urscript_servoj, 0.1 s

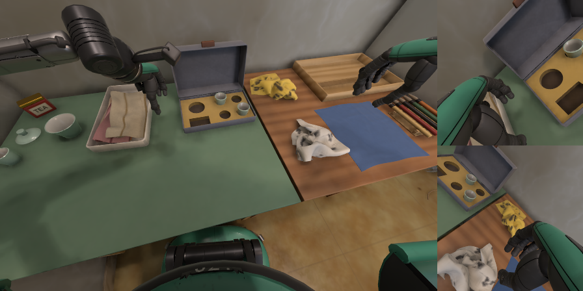R joints 112 103 -80 124 99 -69 0, 433 -372 208, 0 0 -100, 93 37 0, 30, tips 15 24 124, 21 69 126, 4 70 125, -13 70 121, -28 72 109. L joints 110 55 -94 121 59 -75 71, 534 140 126, 0 0 -100, -100 0 0, 63, tips 15 -8 124, 24 -85 125, 6 -85 126, -10 -40 66, -22 -39 59. Torso joints 158. Base. Head -4 44. Camera 181 -6 423, 53 -5 -85, -7 -100 2
servoj([1.9615, 1.8060, -1.3925, 2.1622, 1.7232, -1.2096, -0.0028]) # right
rq_move(175) # right
set_thumb([0.015, 0.024, 0.124]) # right
set_index([0.021, 0.069, 0.126]) # right
set_middle([0.004, 0.070, 0.125]) # right
set_ring([-0.013, 0.070, 0.121]) # right
set_little([-0.028, 0.072, 0.109]) # right
servoj([1.9268, 0.9567, -1.6480, 2.1144, 1.0286, -1.3110, 1.2425]) # left
rq_move(89) # left
set_thumb([0.015, -0.008, 0.124]) # left
set_index([0.024, -0.085, 0.125]) # left
set_middle([0.006, -0.085, 0.126]) # left
set_ring([-0.010, -0.040, 0.066]) # left
set_little([-0.022, -0.039, 0.059]) # left
set_torso([0.158])
set_base([0.000, 0.000, 0.0000])
set_head([-0.0687, 0.7685])

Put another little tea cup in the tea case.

servoj([1.9593, 1.8054, -1.3953, 2.1623, 1.7203, -1.2071, -0.0026]) # right
rq_move(174) # right
set_little([-0.027, 0.072, 0.109]) # right
servoj([1.9272, 1.1213, -1.6496, 2.1754, 1.0287, -1.3031, 1.2074]) # left
rq_move(88) # left
set_thumb([0.015, -0.007, 0.124]) # left
set_index([0.024, -0.086, 0.125]) # left
set_little([-0.021, -0.039, 0.060]) # left
set_base([0.000, 0.000, 0.0001])
set_head([-0.0661, 0.7675])
